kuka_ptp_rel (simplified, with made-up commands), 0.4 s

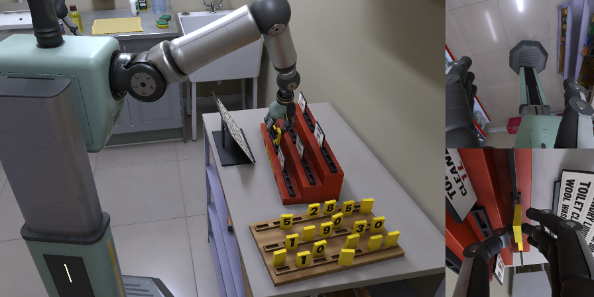R joints -3 121 -43 106 -26 19 7, 368 -611 123, 20 6 -98, -19 98 2, 6, tips 0 -15 146, 23 18 147, 0 9 147, -23 18 147. L joints 156 33 -115 122 -75 53 -97, 383 149 433, 0 0 -100, 0 -100 0, 126, tips 0 76 145, 23 -74 147, 0 -74 147, -23 -74 147. Torso joints 794. Base. Camera -849 -524 890, 82 8 -57, 9 -100 0

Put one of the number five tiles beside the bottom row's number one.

R: PTP_REL {A1 -0.74, A2 -0.98, A3 0.82, A4 -0.60, A5 -0.49, A6 -0.50, A7 0.16}
R: GRIP(0.0)
L: PTP_REL {A1 -0.10, A2 -0.19, A3 -0.07, A4 -0.22, A5 0.01, A6 -0.01, A7 -0.10}
